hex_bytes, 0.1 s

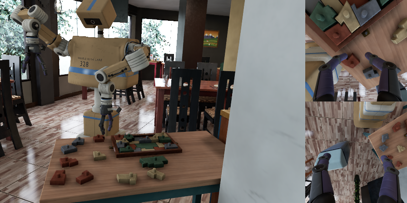R -621 172 1258, 0 100 0, 95 0 -32, 126, tips 0 -74 146, 0 74 147. L -226 462 1204, 0 100 -2, -32 -2 -95, 45, tips 0 31 146, 0 -30 146. Base. Camera 1261, 1 23 97, 100 -5 0

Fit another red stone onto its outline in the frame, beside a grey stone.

8008008008008008000008008008008008008007097DA80980B7FC97BA38800800800800800800800800800
